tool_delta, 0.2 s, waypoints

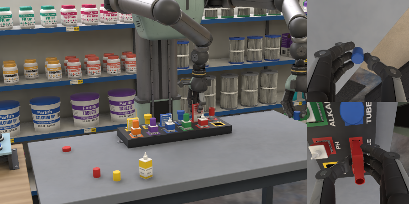R 182 516 1848, -3 100 4, -32 -5 95, 11, tips 0 -15 144, 23 13 146, 0 14 146, -23 14 146. L 520 459 1550, 0 100 -1, 73 0 -69, 20, tips 0 19 145, 23 -15 146, 0 -18 148, -23 -15 146. Base. Camera 608, -1 25 97, 100 3 0

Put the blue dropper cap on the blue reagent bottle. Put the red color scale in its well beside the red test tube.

R500499517502499500490t500537476i500475487m500475487r500475487 L500500500500500501485t500497499i500500500m500505499r500500500 B500499500
